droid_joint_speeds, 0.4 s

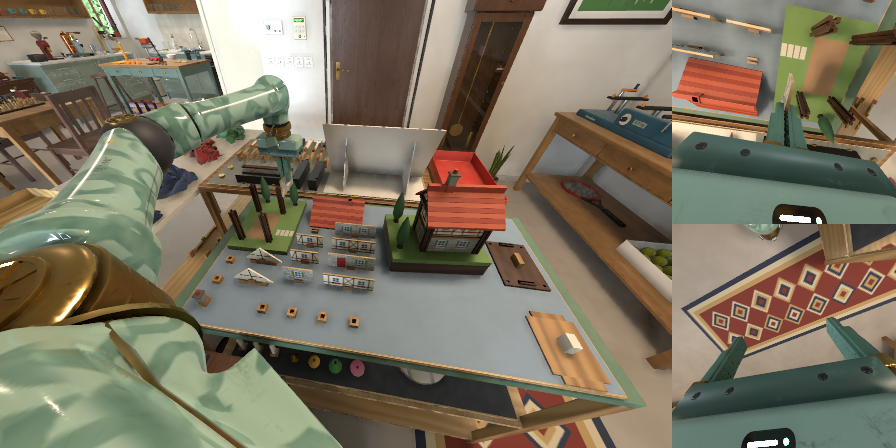R joints 50 133 -51 131 -91 84 -128, 230 -489 244, 1 -1 -100, 95 33 0, 110. L joints 104 68 -93 70 129 -114 67, 499 540 203, 0 0 -100, -46 89 0, 3. Torso joints 319. Base. Head 39 42. Camera 138 53 542, 58 47 -67, 63 -77 0

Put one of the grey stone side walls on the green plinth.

[0.00, 0.00, 0.00, 0.00, 0.00, 0.00, 0.00, 0.00, 0.09, 0.02, -0.09, -0.21, 0.02, -0.02, 1.05, 1.00, 0.000, 0.000, 0.000, 0.000, 0.00, 0.00]
